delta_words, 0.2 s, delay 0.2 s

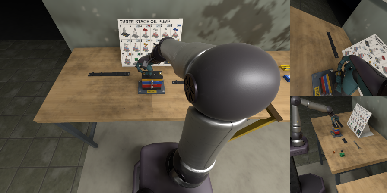R -4 474 491, 0 100 0, -72 0 69, 7, tips 15 32 106, 22 62 107, 7 45 69, -10 42 62, -22 40 56. Camera 594, 0 82 57, 100 0 0

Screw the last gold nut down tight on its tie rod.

R right 0 close 7t497509499i502490497m500500499r500500499l500500500
